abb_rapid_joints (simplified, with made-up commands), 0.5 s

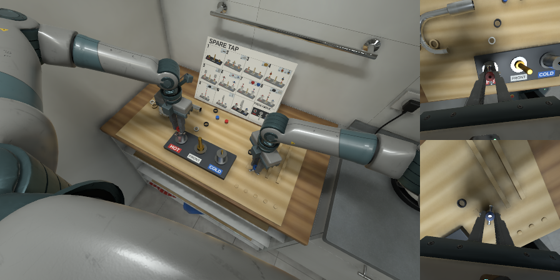R joints 67 17 -99 101 -115 79 -45, 500 -1 39, 0 0 -100, -73 -69 0, 23. L joints 87 59 -113 116 76 -68 55, 498 340 116, -1 0 -100, -10 -100 0, 23. Torso joints 826. Base. Head 24 56. Camera 121 32 739, 50 23 -83, 41 -91 0
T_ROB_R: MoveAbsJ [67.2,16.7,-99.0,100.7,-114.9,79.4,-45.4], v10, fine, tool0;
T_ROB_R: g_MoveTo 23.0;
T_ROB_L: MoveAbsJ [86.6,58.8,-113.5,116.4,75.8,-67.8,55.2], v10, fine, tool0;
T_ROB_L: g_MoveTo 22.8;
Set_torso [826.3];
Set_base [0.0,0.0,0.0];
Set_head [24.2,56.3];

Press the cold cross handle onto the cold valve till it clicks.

T_ROB_R: MoveAbsJ [67.2,16.6,-99.0,100.6,-114.9,79.4,-45.4], v10, fine, tool0;
T_ROB_R: g_MoveTo 9.9;
T_ROB_L: MoveAbsJ [86.5,58.9,-113.4,116.4,75.8,-67.6,55.1], v10, fine, tool0;
T_ROB_L: g_MoveTo 36.1;
Set_base [-0.1,0.0,0.0];
